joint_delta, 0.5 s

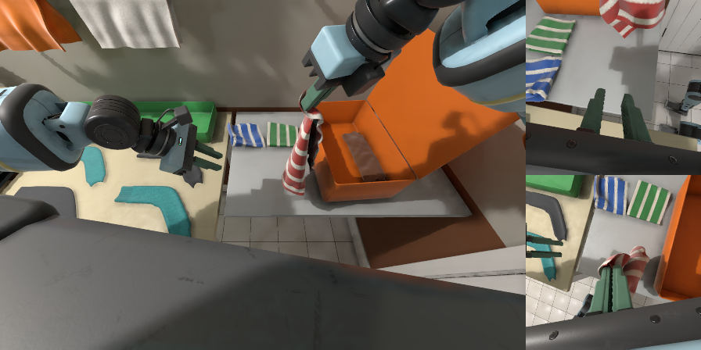R joints 114 24 -59 110 84 -97 45, 474 -29 1107, 27 34 -90, 62 -77 -11, 2. L joints 118 70 -100 131 88 -41 -24, 433 173 941, 27 -61 -75, -96 -17 -21, 23. Torso joints 409. Base. Head 9 57. Camera 181 11 1301, 53 9 -84, 16 -99 0

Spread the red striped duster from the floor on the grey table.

R502500499500500499481498 L499501500500501503498500 E500500
